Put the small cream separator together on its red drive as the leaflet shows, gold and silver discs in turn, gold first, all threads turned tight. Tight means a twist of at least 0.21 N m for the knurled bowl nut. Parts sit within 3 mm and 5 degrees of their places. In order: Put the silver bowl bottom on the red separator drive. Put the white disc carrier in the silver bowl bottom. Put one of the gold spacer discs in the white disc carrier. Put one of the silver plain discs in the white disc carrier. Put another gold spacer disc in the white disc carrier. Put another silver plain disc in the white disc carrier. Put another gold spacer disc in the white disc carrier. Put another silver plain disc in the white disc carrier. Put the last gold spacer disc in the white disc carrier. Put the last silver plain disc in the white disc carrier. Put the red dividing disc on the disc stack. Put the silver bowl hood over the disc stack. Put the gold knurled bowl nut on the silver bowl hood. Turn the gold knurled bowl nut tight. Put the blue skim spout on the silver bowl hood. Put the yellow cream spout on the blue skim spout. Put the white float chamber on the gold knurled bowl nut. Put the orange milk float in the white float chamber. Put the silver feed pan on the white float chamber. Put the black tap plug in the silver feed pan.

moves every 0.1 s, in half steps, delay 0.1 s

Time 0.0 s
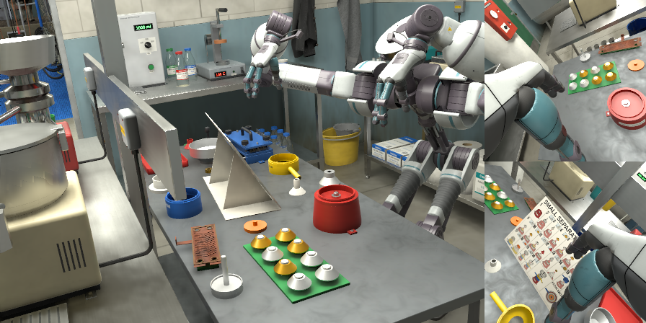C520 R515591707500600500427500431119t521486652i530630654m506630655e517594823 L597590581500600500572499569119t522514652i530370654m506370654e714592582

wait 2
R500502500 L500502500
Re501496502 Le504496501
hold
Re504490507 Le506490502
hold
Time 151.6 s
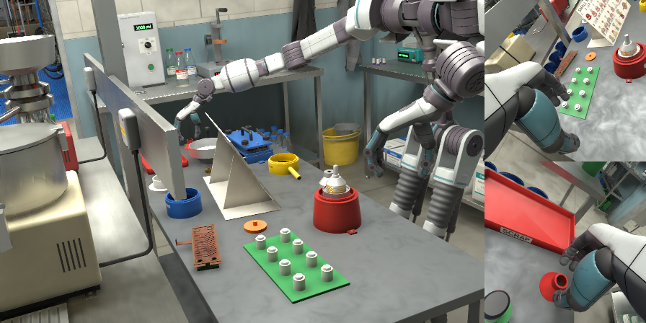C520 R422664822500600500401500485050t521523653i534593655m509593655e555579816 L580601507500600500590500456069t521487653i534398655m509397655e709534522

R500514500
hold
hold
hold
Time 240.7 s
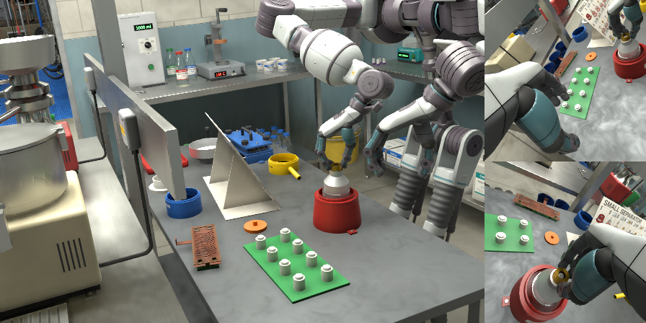C520 R559628596501600501403501525019t519539653i533581655m508574654e526525673 L580601507500600500590500456069t521487653i534398655m509397655e709534522

R497500496499508502500t507510497i499494498m500498499
R499500497
Rt506508498
R497500496500500500500t503503500i500497500m500499500e498510504
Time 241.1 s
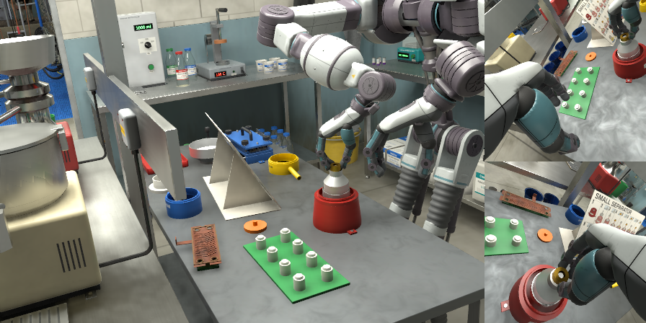C520 R559628596500600501405500531018t519539652i534582654m508574653e525532673 L580601507500600500590500456069t521487653i534398655m509397655e709534522

Rt500499500i500499500m500500501e496520507
Rt500499500i499500500m500501500
R498500499499498502500t500499500i499501500
R498500499499474502500t500499500m500502499
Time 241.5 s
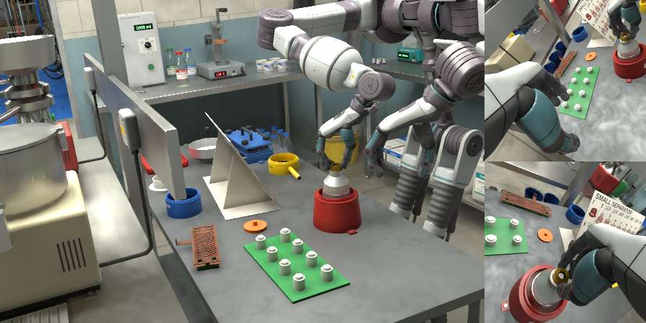C520 R559628596501600501405500531021t518537653i533582655m508574654e525535674 L580601507500600500590500456069t521487653i534398655m509397655e709534522

R499500497498444499500t501498500i500502500m500503500e480486537
R500500500498424499500t501494500i500505500m500508500
R499500502498420499500t502494501m500510501
R499498502498442499500i500502500m501508501
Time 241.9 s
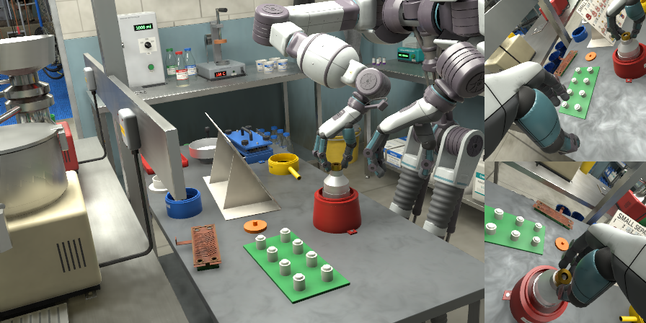C520 R559628595500600501400500498027t519534653i533585655m508579654e522531680 L580601507500600500590500456069t521487653i534398655m509397655e709534522

R500498500498472499500t502499501i500499500
Rt501500500m501500500
Rm500499500
R500500500t500503500i500499500
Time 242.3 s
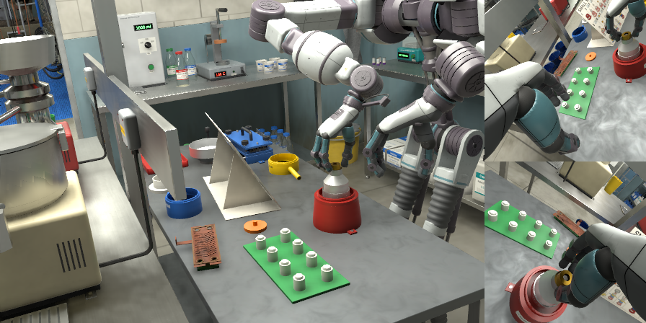C520 R559628595500600501404500471035t521531654i533586655m509586654e519528686 L580601507500600500590500456069t521487653i534398655m509397655e709534522

R499500502500502500500t500506500i501495500m500496500
Ri501494500m500495500
R500500500500502500500t500506500i500494500m500495500
R500500500500502500500t500500499i500494500m500495500
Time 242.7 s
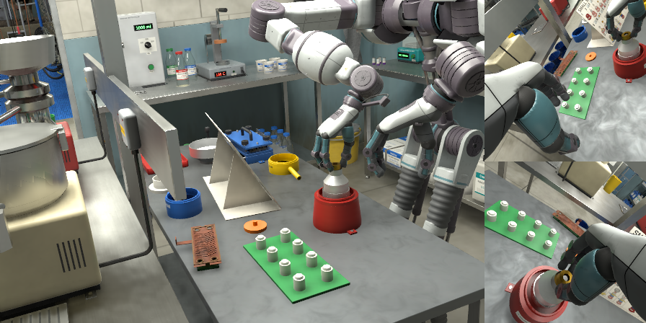C520 R559628596500600500404500472026t521535654i534581655m509582654e519528686 L580601507500600500590500456069t521487653i534398655m509397655e709534522

R500500500500502500500i500494500m500499500
R500502500500502500500t500503499i500498499m500499499
R500502500500502500500t501514497i499496498m500495498
R500500500500502500500t502521495i498493497m499492497
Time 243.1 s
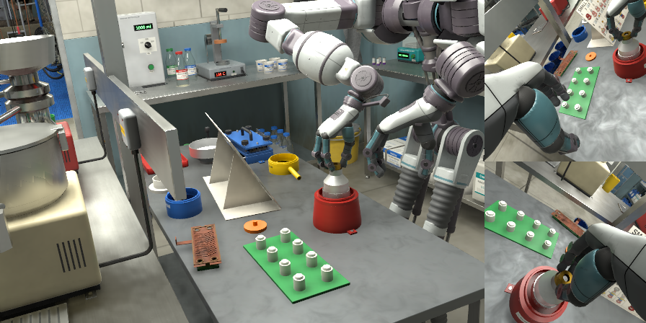C520 R559628596500600500404500473023t521535653i534577655m509580654e519529686 L580601507500600500590500456069t521487653i534398655m509397655e709534522

R500500500500502500500
R500500500500502500500m499491497
R500500500500502500500t502517495
R500500500500504500500
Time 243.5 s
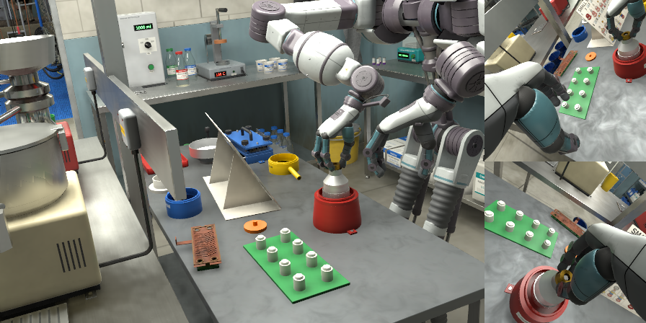C520 R559628596500600500403500475021t521538653i533577654m508580654e519529685 L580601507500600500590500456069t521487653i534398655m509397655e709534522

R500500500500524500500e509508480
R500500500500554500500
R499500497500572500500t502517495e523542453
R501500498502578501500t504520494i499491497m500489495
